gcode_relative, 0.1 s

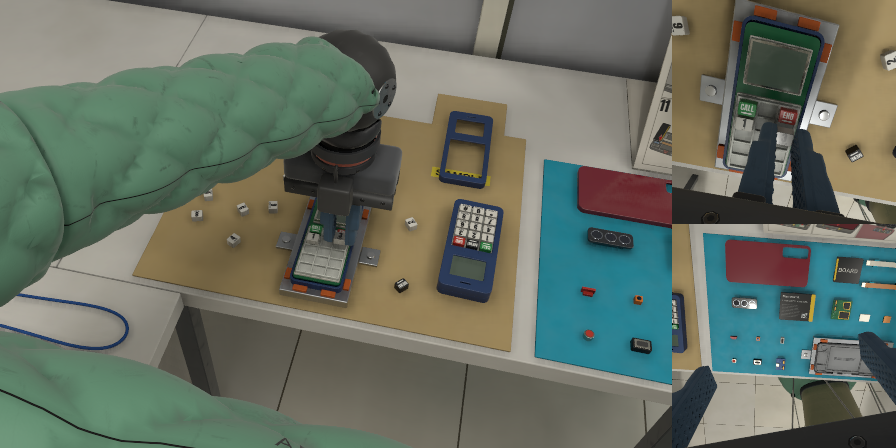R 593 81 1110, 0 0 -100, 0 -100 0, 110. L 586 491 857, 0 0 -100, -30 -95 0, 13. Base. Camera 98 547 1458, 64 -7 -77, -8 -100 2

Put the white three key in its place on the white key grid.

T2 G91 G1 X-0.3 Y0.0 Z-1.7 A0.0 B0.0 C0.0 S10.8
